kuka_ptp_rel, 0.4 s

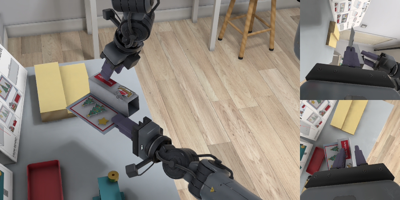R joints 107 55 -127 123 -80 -27 33, 426 -381 229, 26 -38 -89, -82 -57 0, 31. L joints 31 1 -93 69 32 1 -52, 430 -270 151, 56 -83 0, 0 0 100, 2. Torso joints 702. Camera 550 529 911, -19 -74 -65, -97 23 2

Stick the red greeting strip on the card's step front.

R: PTP_REL {A1 -1.69, A2 -0.08, A3 -0.49, A4 -0.08, A5 1.03, A6 -1.70, A7 0.31}
L: GRIP(0.5)
